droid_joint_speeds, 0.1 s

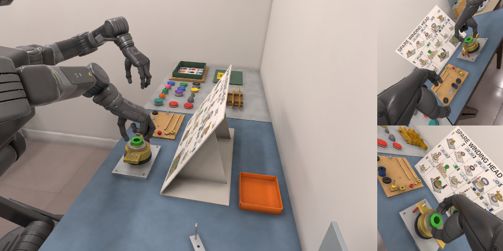R joints 125 26 -110 116 70 -64 84, 476 -19 96, 0 0 -100, 97 26 0, 42, tips 15 18 124, 24 75 126, 6 76 126, -10 40 64, -21 39 59. L joints 92 76 -60 121 94 -75 11, 434 274 162, 0 0 -100, -81 58 0, 61, tips 15 -9 124, 24 -85 126, 6 -85 125, -10 -40 66, -21 -40 59. Torso joints 194. Base. Camera 619 -703 533, 2 87 -50, 100 -1 3

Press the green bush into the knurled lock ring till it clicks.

[0.02, 0.01, 0.02, 0.00, 0.03, -0.02, -0.02, 0.55, 0.000, 0.000, 0.000, 0.000, 0.000, 0.000, 0.000, 0.000, 0.000, 0.000, 0.000, 0.000, 0.000, 0.000, 0.000, 0.00, 0.00, 0.00, 0.00, 0.00, 0.00, 0.00, 0.37, 0.000, 0.000, 0.000, 0.000, 0.000, 0.000, 0.000, 0.000, 0.000, 0.000, 0.000, 0.000, 0.000, 0.000, 0.000, 0.000, 0.000, 0.000, 0.00]
